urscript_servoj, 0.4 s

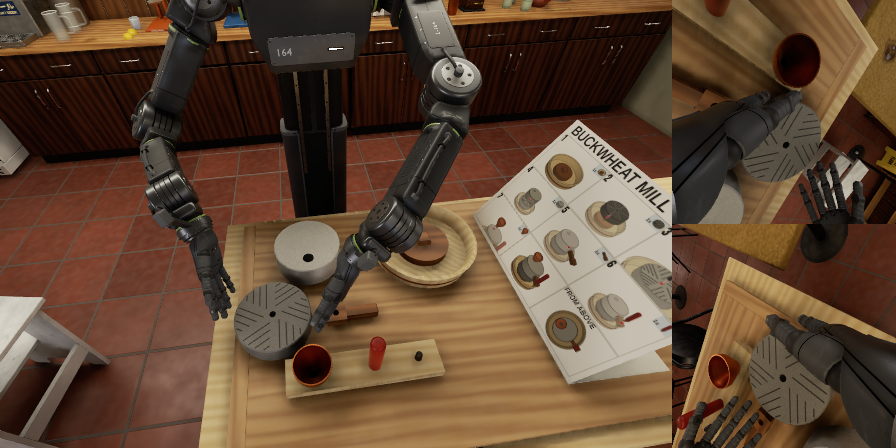R joints 14 37 -22 97 52 -49 119, 570 -187 134, 48 85 -21, 37 -41 -83, 40, tips 58 73 73, 29 122 80, 5 129 86, -19 124 78, -41 104 69. L joints 67 10 -89 48 119 -44 89, 609 -83 144, -11 -98 -15, -31 -11 94, 40, tips 58 -74 73, 29 -122 80, 5 -131 83, -19 -124 78, -41 -103 70. Torso joints 835. Base. Camera 922 -48 633, -68 8 -73, 13 99 -2
servoj([0.2522, 0.6435, -0.3919, 1.6997, 0.9058, -0.8586, 2.0830]) # right
rq_move(129) # right
set_thumb([0.058, 0.073, 0.073]) # right
set_index([0.029, 0.122, 0.080]) # right
set_middle([0.005, 0.129, 0.086]) # right
set_ring([-0.019, 0.124, 0.078]) # right
set_little([-0.041, 0.104, 0.069]) # right
servoj([1.1675, 0.1760, -1.5519, 0.8311, 2.0811, -0.7710, 1.5449]) # left
rq_move(129) # left
set_thumb([0.058, -0.074, 0.073]) # left
set_index([0.029, -0.122, 0.080]) # left
set_middle([0.005, -0.131, 0.083]) # left
set_ring([-0.019, -0.124, 0.078]) # left
set_little([-0.041, -0.103, 0.070]) # left
set_torso([0.835])
set_base([0.000, 0.000, 0.0000])

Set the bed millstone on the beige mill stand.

servoj([0.2783, 0.5467, -0.4382, 1.6161, 0.8239, -0.8236, 2.0804]) # right
set_index([0.029, 0.123, 0.079]) # right
set_middle([0.005, 0.132, 0.082]) # right
set_ring([-0.019, 0.124, 0.079]) # right
set_little([-0.042, 0.103, 0.070]) # right
servoj([1.1291, 0.0650, -1.5736, 0.7083, 2.1063, -0.7366, 1.4991]) # left
set_index([0.029, -0.123, 0.078]) # left
set_middle([0.005, -0.132, 0.083]) # left
set_ring([-0.019, -0.125, 0.078]) # left
set_little([-0.041, -0.104, 0.069]) # left
set_base([0.000, 0.000, -0.0002])
